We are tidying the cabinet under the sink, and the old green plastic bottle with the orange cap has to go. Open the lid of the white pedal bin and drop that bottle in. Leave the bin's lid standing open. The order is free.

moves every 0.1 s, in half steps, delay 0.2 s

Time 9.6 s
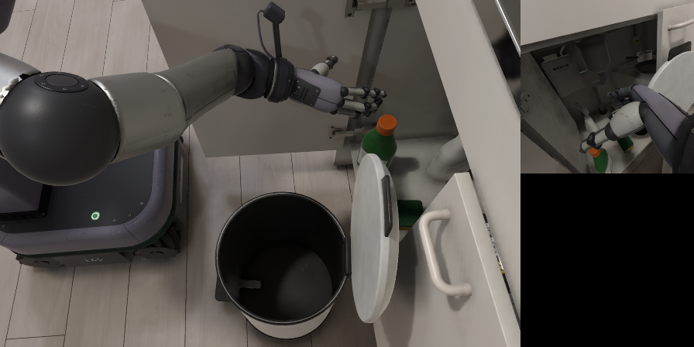C563 R526632359568545558565500424081t513490603i518590604m503590605r489590602e452569298

hold
R502502504
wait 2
R499502502
R499510502e498516496
R499522502e498528496
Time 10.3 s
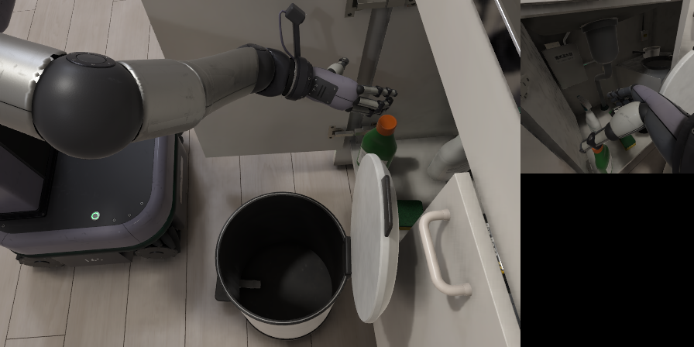C563 R531637362565550558566500425081t513490603i518590604m503590605r489590602e455572306

R498536499e498542496
R500548500e500548500
R500558500e501556503
R499560502e501558503
R499556502e500556500
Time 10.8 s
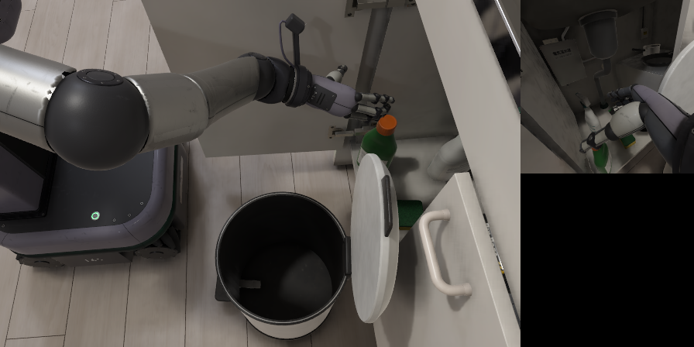C563 R531643362565550558566500425081t513490603i518590604m503590605r489590602e454578306

R499552502e500554500
R499552502e500554500
R499552502e500554500
R497552501e499554497
R500554500e500556500
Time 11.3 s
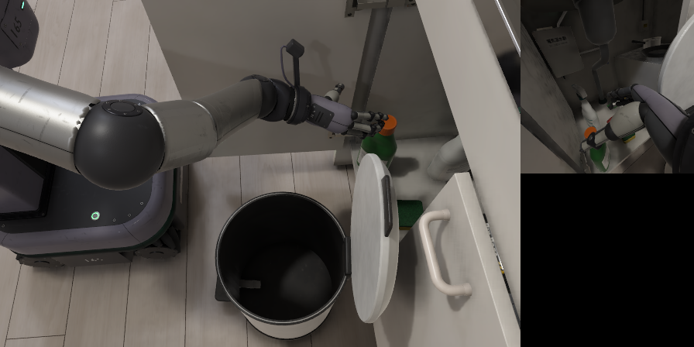C563 R531655362565550558566500425081t513490603i518590604m503590605r489590602e455590306

R500554500e500556500
R500552500e500554500
R499550502e499552497
R499550502e499554497
R499554502e500556500
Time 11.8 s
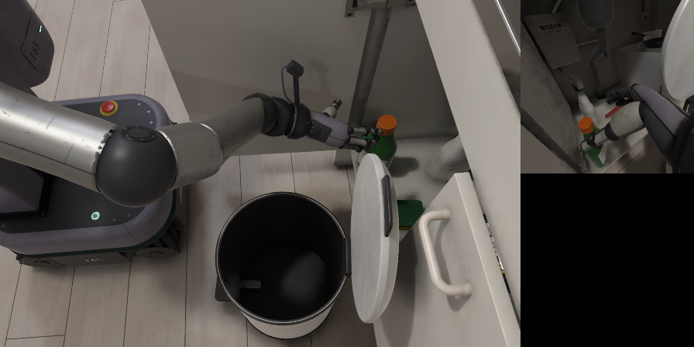C563 R531668362565550558566500425081t513490603i518590604m503590605r489590602e455604306

R500554500e500554500
R500548500e499550497
R500536500e499542494
R497522501
hold
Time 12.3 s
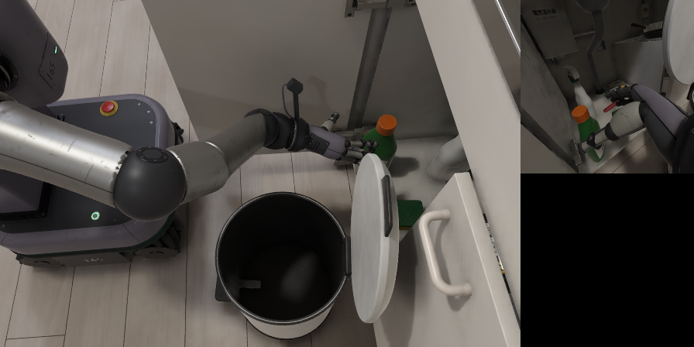C563 R531678362565550558566500425081t513490603i518590604m503590605r489590602e455613306

hold
R500500500
hold
hold
R521508504500492500500t500504501i500496501m500496500r500496500
R542518507500484500500i500495501m500495500r500495500
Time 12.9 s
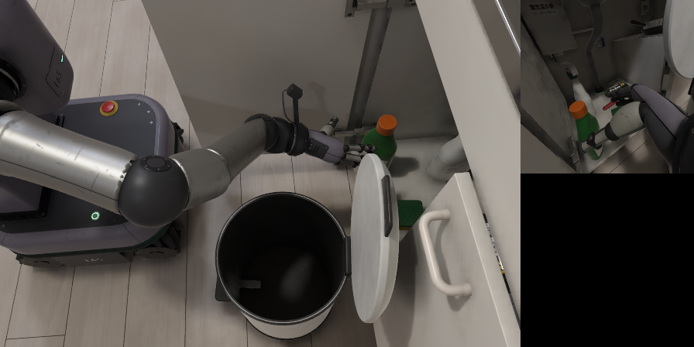C563 R531681362565550558566500425081t513490603i518590604m503590605r489590602e454616306

R560530513500480500500t500505501i500494501m500495500r500495500
R564534518499480502500t500507500i500494500m500495500r500495500
R561534523500482500500t500506500i500495500m500495500r500495500
R554532526498486499500t500505500i500495500m500495500r500495500
R545530530500490500500t500505500i500495500m500495500r500495500
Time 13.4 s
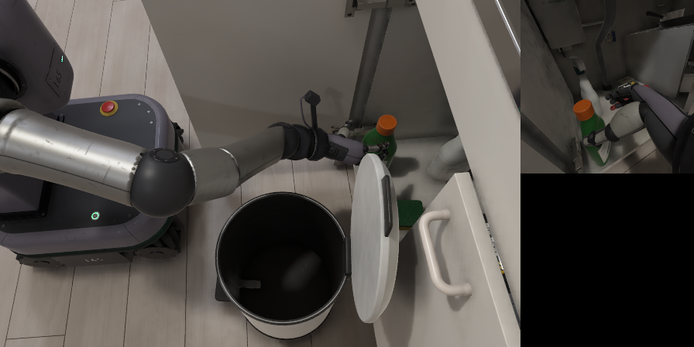C563 R542687366557550565575500434070t513498604i518580605m503582605r490582602e456622312

R538526530t500506500i500495500m500495500r500495500
R531522530i500495500m500495500r500495500
R524520526498498499500t500505500i500495500m500495500r500495500
R515512518t500505500i500495500m500495500r500495500
Rt500505500i500495500m500495500r500495500
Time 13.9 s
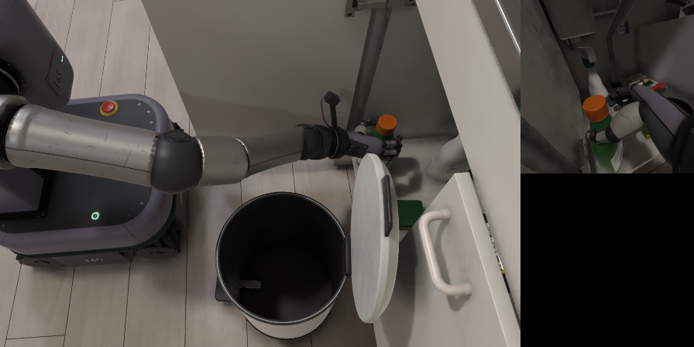C563 R550692371554550568578501438057t513505604i518574605m503575605r490575602e456629322

R502500504t500505500i500495500m500495500r500495500
Rt500504500i500495500m500495500r500495500
Rt500504500i500495500m500495500r500495500
Rt500504500i500495500m500495500r499500500
Rt500504500i500495500m500495500r500501500
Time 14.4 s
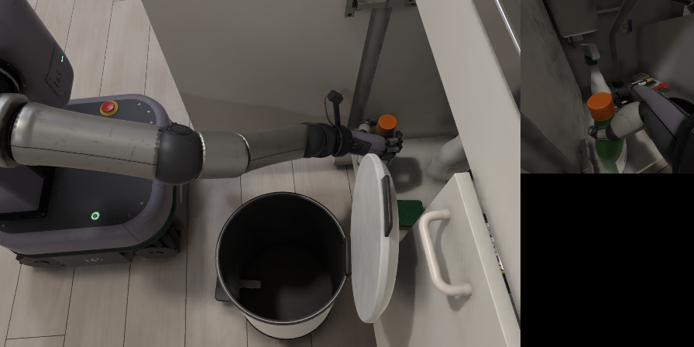C563 R551694373554550568579500438043t513511604i517566605m504568605r490568602e456632327

Rt500504500i500495500m500495500
Rt500504500i500495500m499500500
Rt500499500i500495500
Ri500495500
Rt500505499i500498499m500498499r500499500
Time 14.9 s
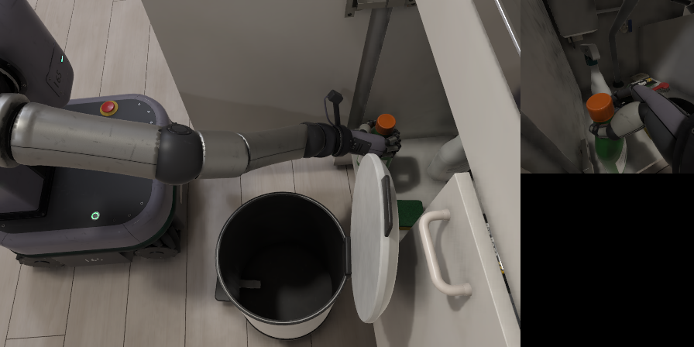C563 R551694373554550568579500438034t513515605i517559605m503565606r490568602e456632327

Rt501519496i500493498m501494499r500498500
R498494499t502530491i500488496m501491498r500496500
R494476499t502531490i499484495m501490498r500495499
R489456495i499483494m500489497
R482444491i499483494m500489497r500494499
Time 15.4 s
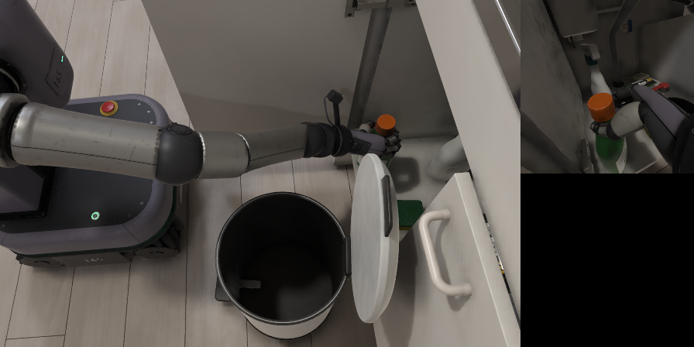C563 R551694373553550568579500438029t513519604i518557605m504564605r490568602e456631327

R476448490t503527490
R479464492
hold
R497490498
hold
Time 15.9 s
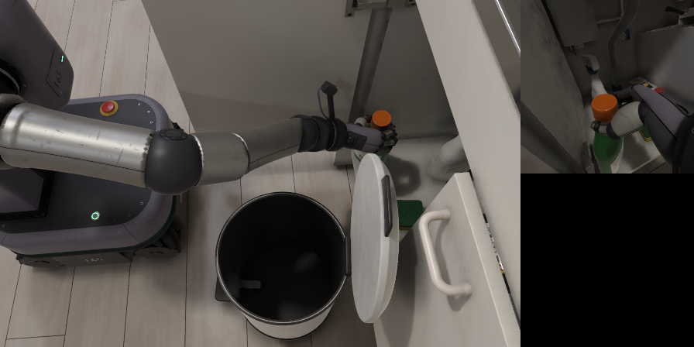C563 R547685371554550568578500438025t513520604i517554604m503561605r489565602e457622318

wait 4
R500496500
hold
hold
R480476495500492500500
R457452486501482498500
R433426475501472498500
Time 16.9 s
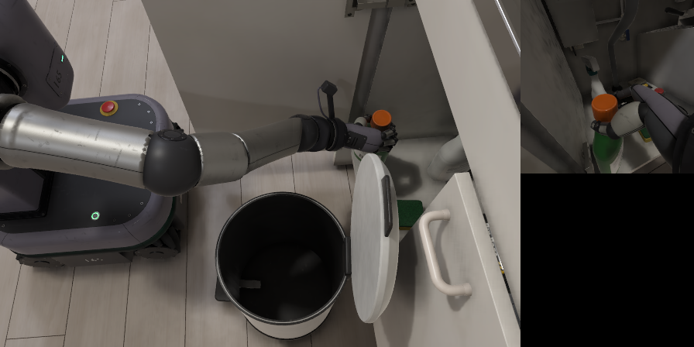C563 R547684371553550568579500438025t513520604i517554604m503561605r489565602e457621318

R416412472503464499500t501528489i500485495r501496500e459436379
R406402470503458499500
R402398468503456499500
R402396468503456499500
R403398466503456499500
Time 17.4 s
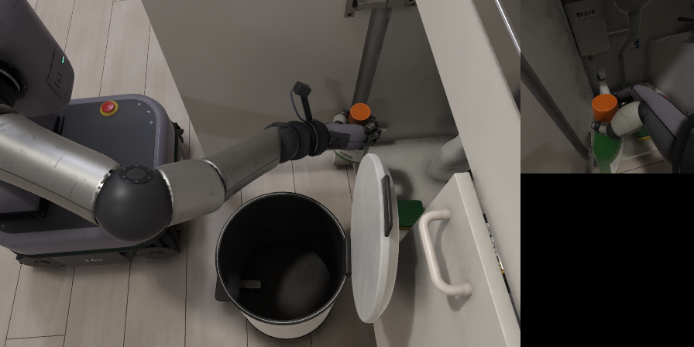C563 R532669366537549579590500457025t513520604i517555605m503561605r490566602e452610299

R404400462504456498500
R409402453506458499500
R419408434506460499500
R430414415504464500500
R443422397503466499500
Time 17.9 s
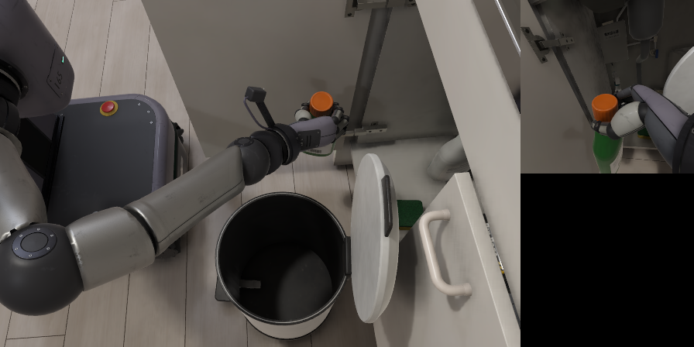C563 R510646356510546588599500488025t513520604i517555605m503561605r490566602e430600275

R451434385500468500500
R460454374496470500500
R464478368493472500500
R469512371491476499500
R474544381487480499500
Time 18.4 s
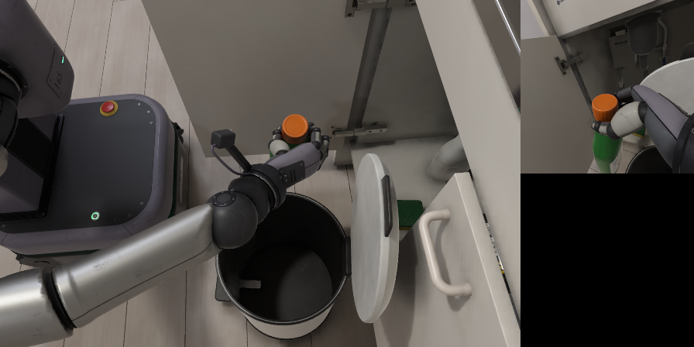C563 R499634332491547588599500511025t513520604i517555605m503561605r490566602e412604264

R481580404485484498500
R487606429483488497500
R491622454483492497500
R493628470482494496500
R495626481482496496500
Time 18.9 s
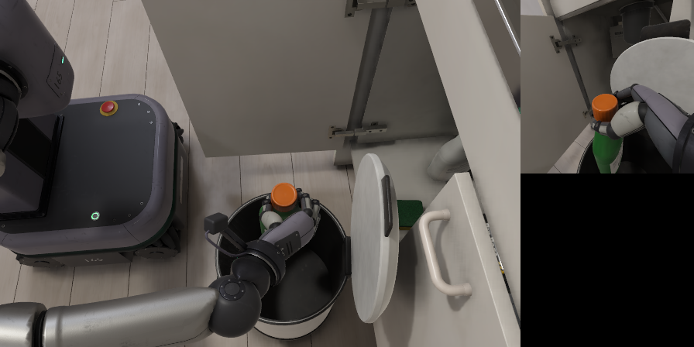C563 R495651313482556581598500522025t513520604i517554605m503562605r490566602e410607264

R498620487483498497500
R497612493485500498500
R498604496486500496500
R498592499488500497500
R500580500489500498500
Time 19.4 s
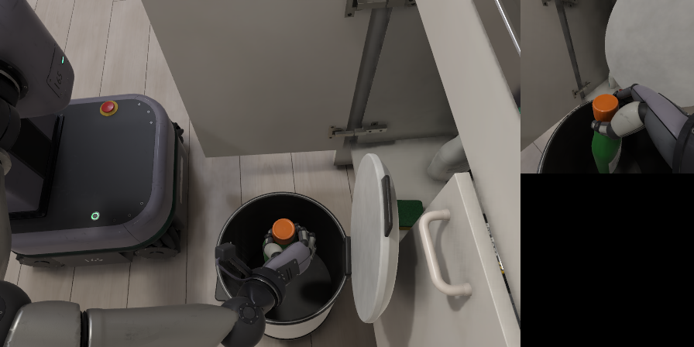C563 R495677309482565574597500524025t513520604i517554605m503561605r490565602e418611266

R500552500
R500526500
Ri501485495m499491497r500495499
R499498502498500499500
R499498502
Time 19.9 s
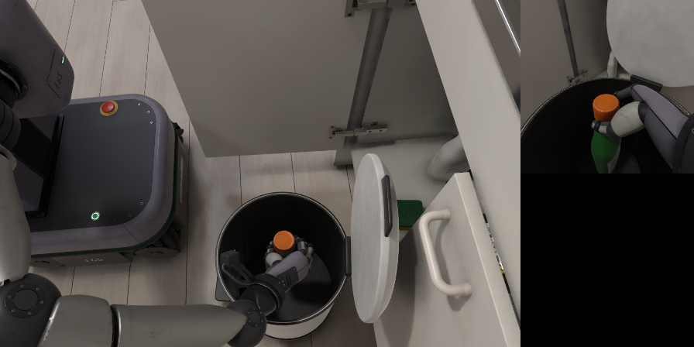C563 R495688309483569571597500524025t513520604i517554605m503562605r490565602e422614269

R499498502498500499500t500527490i499487496
R500498500
Rt500514496i499494498m501495499r500498500
R500500500t501500500i501500500m501500500r501500500
Rt500499500i501501500m500502500r500502500
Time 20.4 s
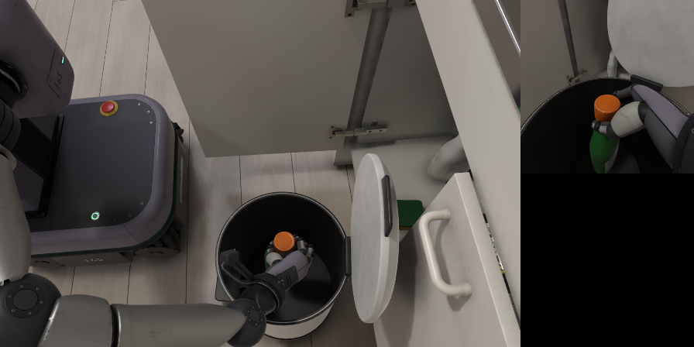C563 R495688309483569570597500524025t513520604i518553605m502562605r489565602e422614269

R499502502t500498500i501502500m499503500r500503500
Rt500497500i500504500m499504500r500504500
R500504500t500491500i500511500m500508500r500509500
Rt500484500i499520501m501516500r500514500
R500504500t500478501i499526501m501522501r500520500
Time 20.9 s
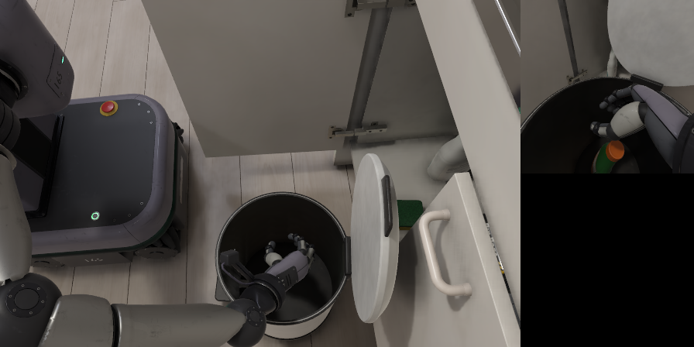C563 R495689309483569570597500524032t513517604i519557605m502566605r490568602e422614269

R497490501t500481500i499521500m501517500
R497468501t500486499m501510500
R493438500502500501500i500506498
R485416502506498501500r500501500
R476400501510494504500i500503499m500501500
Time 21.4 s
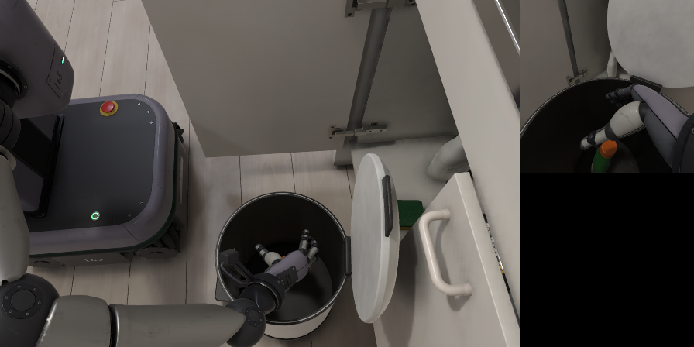C563 R494685309483569570597500524081t513491604i518586605m503589605r490589602e420613268

R468392502512492503500
R461392502514492504500
R457396502516490505500
R457408502516490505500
R461422502516490505500
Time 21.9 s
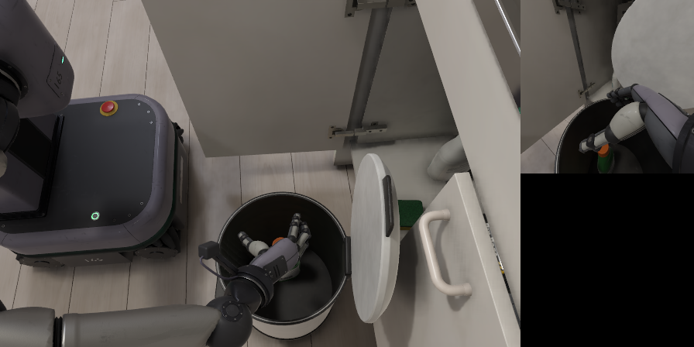C563 R489666309479563574596500527081t513490603i518589604m503590606r489590602e410609264

R471446501511494505500
R484470499
R494486501
hold
hold
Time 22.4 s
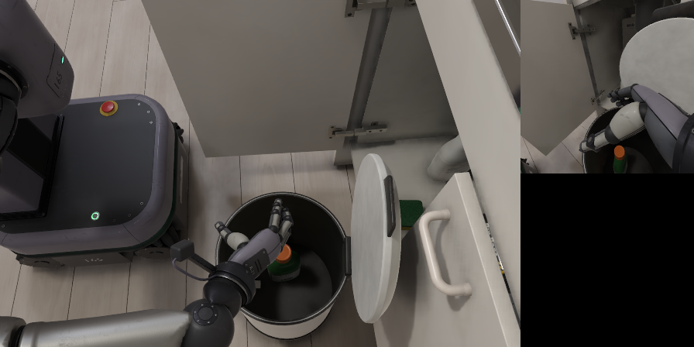C563 R482652310474556578595500532081t513490603i518589604m503590606r489590602e400612261

hold
hold
hold
hold
hold
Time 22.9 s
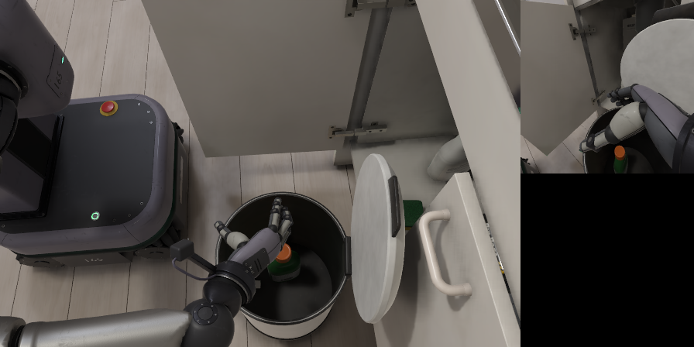C563 R482652310473556578595500532081t513490603i518589604m503590606r489590602e400612261

hold
hold
hold
hold
hold
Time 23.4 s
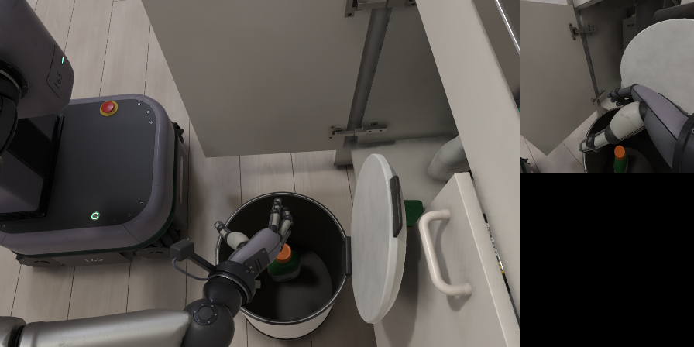C563 R482652310473556578595500532081t513490603i518589604m503590606r489590602e400612261

hold
hold
hold
hold
hold
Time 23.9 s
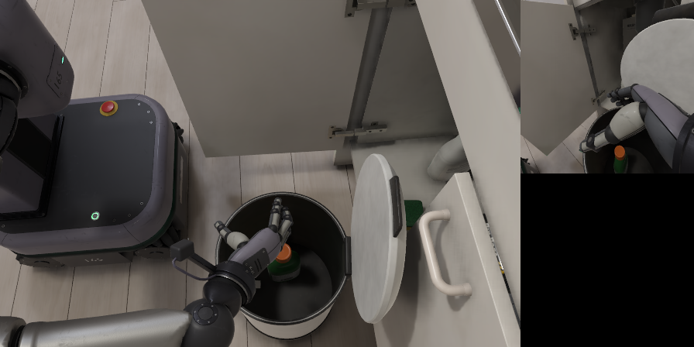C563 R482652310473556578595500532081t513490603i518589604m503590606r489590602e400612261

done
